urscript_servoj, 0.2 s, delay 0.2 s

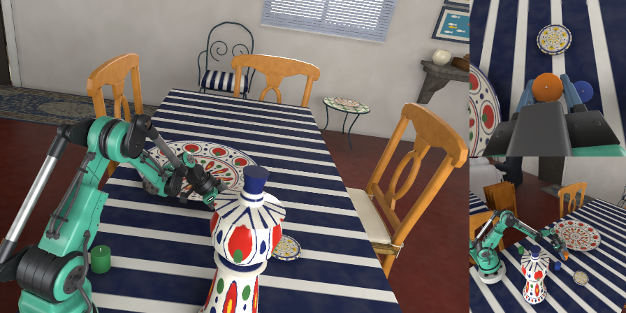R joints 19 42 136 -41 72 70, 368 -247 83, 9 -70 -71, -99 -13 0, 39. Camera -375 -211 598, 90 -3 -44, 4 -99 13
servoj([0.3339, 0.7318, 2.3747, -0.7242, 1.2491, 1.2278])
rq_move(125)

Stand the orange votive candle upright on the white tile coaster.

servoj([0.5358, 0.9680, 2.2076, -0.7131, 1.2114, 1.1851])
rq_move(254)
